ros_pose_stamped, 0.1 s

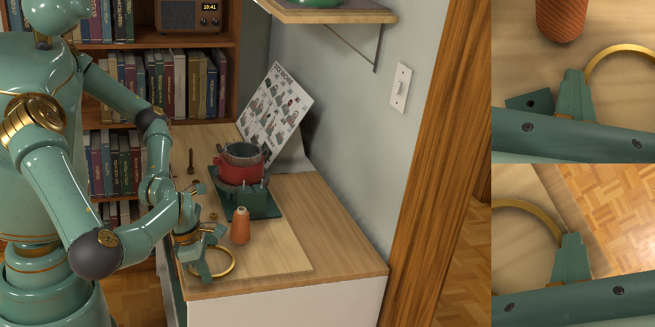R 437 -293 24, 34 -11 -94, -25 -97 3, 0. L 472 -148 25, 69 -14 -71, -23 -97 -2, 0. Base. Camera 282 -1269 882, 20 85 -48, 98 -20 6
right_pose: {position: {x: 0.4370, y: -0.2927, z: 0.0242}, orientation: {x: 0.976, y: -0.122, z: 0.176, w: 0.035}}
right_gripper: {position: 0.0000}
left_pose: {position: {x: 0.4721, y: -0.1484, z: 0.0246}, orientation: {x: 0.918, y: -0.110, z: 0.379, w: 0.033}}
left_gripper: {position: 0.0000}
base: {forward: 0.0000, left: 0.0000, turn_left: 0.000}

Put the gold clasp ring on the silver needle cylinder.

right_pose: {position: {x: 0.4379, y: -0.2873, z: 0.0332}, orientation: {x: 0.977, y: -0.121, z: 0.177, w: 0.026}}
left_pose: {position: {x: 0.4696, y: -0.1542, z: 0.0326}, orientation: {x: 0.919, y: -0.112, z: 0.375, w: 0.043}}
base: {forward: -0.0001, left: 0.0000, turn_left: -0.001}
